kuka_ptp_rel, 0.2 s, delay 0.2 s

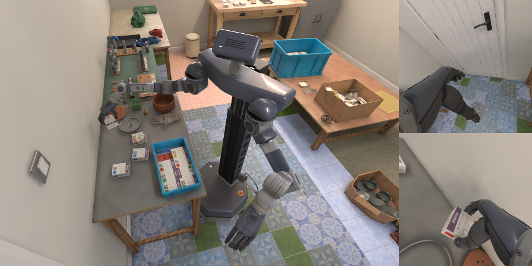R joints 82 61 -63 59 77 -57 -37, 503 -603 106, 15 0 -99, 99 -4 15, 67, tips 15 6 125, 23 88 125, 6 87 125, -10 42 56, -22 41 51. L joints 76 58 -43 102 58 -94 13, 463 424 266, 10 -15 -98, -98 -21 -7, 96, tips 15 12 123, 21 -106 124, 4 -106 125, -13 -107 122, -28 -104 102. Torso joints 608. Base. Camera 740 505 1070, -47 -48 -74, -73 68 1

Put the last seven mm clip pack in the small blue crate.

R: PTP_REL {A1 3.79, A2 -3.37, A3 -1.70, A4 8.14, A5 1.93, A6 -3.45, A7 -3.37}
R: GRIP(52.4)
L: PTP_REL {A1 0.01, A2 -0.09, A3 -0.05, A4 0.00, A5 -0.06, A6 0.06, A7 -0.05}
